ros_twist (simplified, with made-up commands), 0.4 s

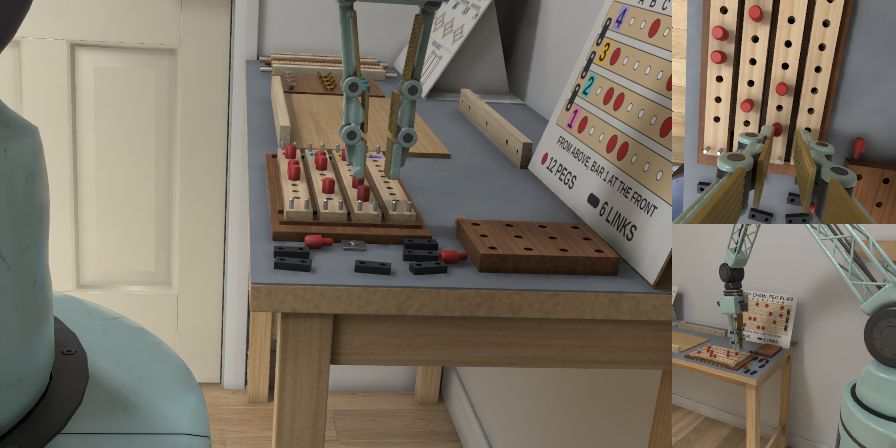R 691 -305 78, -9 1 -100, -1 -100 0, 24. Camera -285 -147 327, 94 -12 -32, -10 -99 6

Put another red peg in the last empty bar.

twist: {linear: {x: 0.001, y: -0.100, z: 0.013}, angular: {x: 0.00, y: 0.90, z: 0.00}}
gripper: {position: 0.024}
